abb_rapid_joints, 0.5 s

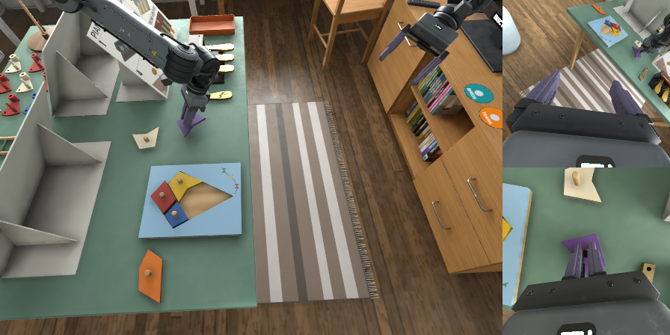R joints -29 43 -24 113 -60 -86 19, 122 -358 832, -8 -45 -89, -99 16 0, 12. L joints 37 53 -56 96 -52 18 -137, 456 144 1028, 5 -82 -58, -97 -17 17, 94. Torso joints 586. Camera 717 -476 1494, -42 25 -87, 55 84 -2
T_ROB_R: MoveAbsJ [-28.8,42.5,-23.7,112.8,-59.9,-86.3,18.6], vmax, fine, tool0;
T_ROB_R: g_MoveTo 12.4;
T_ROB_L: MoveAbsJ [37.3,53.4,-56.0,96.2,-51.7,17.7,-137.1], vmax, fine, tool0;
T_ROB_L: g_MoveTo 94.0;
Set_torso [586.0];

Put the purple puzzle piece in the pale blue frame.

T_ROB_R: MoveAbsJ [-21.2,53.0,-28.8,117.9,-64.4,-81.9,11.5], vmax, fine, tool0;
T_ROB_R: g_MoveTo 0.0;
